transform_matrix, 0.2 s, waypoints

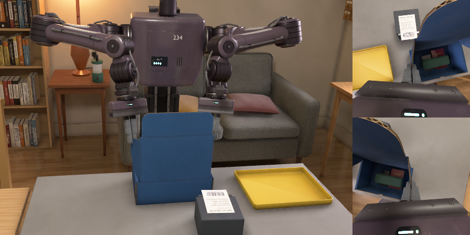R 536 -146 978, 34 12 -93, 35 -94 1, 2. L 521 112 977, 35 -8 -93, -24 -97 -1, 2. Base. Camera 1603 -160 1493, -92 13 -38, 12 99 4
right matrix: 0.875 0.346 0.339 0.536 0.325 -0.938 0.118 -0.146 0.359 0.007 -0.933 0.978; gripper: 0.002
left matrix: 0.906 -0.239 0.349 0.521 -0.226 -0.971 -0.079 0.112 0.358 -0.008 -0.934 0.977; gripper: 0.002
base: 0.000 0.000 0.000

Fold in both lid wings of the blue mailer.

right matrix: 0.863 0.016 0.504 0.513 0.010 -1.000 0.014 -0.124 0.504 -0.007 -0.863 0.963; gripper: 0.000
left matrix: 0.858 0.095 0.505 0.498 0.087 -0.995 0.038 0.089 0.507 0.011 -0.862 0.962; gripper: 0.000
